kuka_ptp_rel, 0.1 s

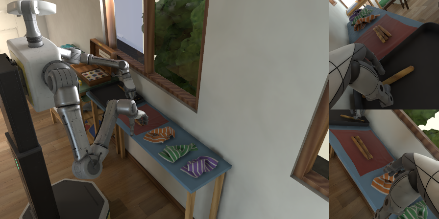R joints -9 34 -15 143 27 -82 11, 417 -264 132, 0 0 -100, 90 43 0, 104, tips 9 -10 133, 25 112 135, 6 113 135, -11 113 131. L joints 46 38 -55 77 93 -64 -66, 630 159 26, 0 0 -100, 13 99 0, 14, tips 16 -29 122, 18 -72 123, 6 -47 80, -11 -43 71. Torso joints 811. Base. Camera -284 -1373 1137, 52 65 -56, 79 -61 3

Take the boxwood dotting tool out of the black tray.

L: PTP_REL {A1 0.12, A2 -0.10, A3 0.02, A4 -0.27, A5 0.17, A6 -0.22, A7 -0.40}
L: GRIP(13.4)
